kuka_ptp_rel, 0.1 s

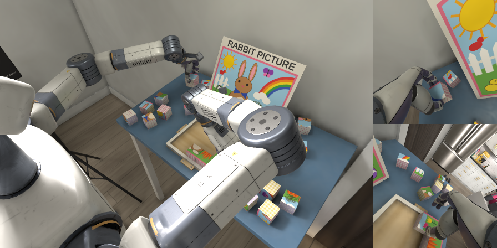R joints 105 13 -117 94 95 -102 165, 510 -107 931, 0 1 -100, -1 -100 -1, 54, tips 15 12 124, 24 81 125, 6 81 125, -10 40 66, -21 39 59. L joints 84 36 -82 73 52 -71 58, 731 253 957, 1 1 -100, -96 -29 -1, 40, tips 15 -17 124, 24 -71 126, 6 -73 125, -10 -42 56, -22 -42 51. Torso joints 669. Base. Camera 127 -376 1588, 44 52 -73, 69 -72 -10

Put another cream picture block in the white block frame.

R: PTP_REL {A1 1.27, A2 3.16, A3 -1.31, A4 2.58, A5 -1.21, A6 1.84, A7 -1.28}
R: GRIP(53.7)
L: PTP_REL {A1 -0.33, A2 0.79, A3 0.16, A4 3.83, A5 2.29, A6 2.03, A7 -5.19}
L: GRIP(25.1)
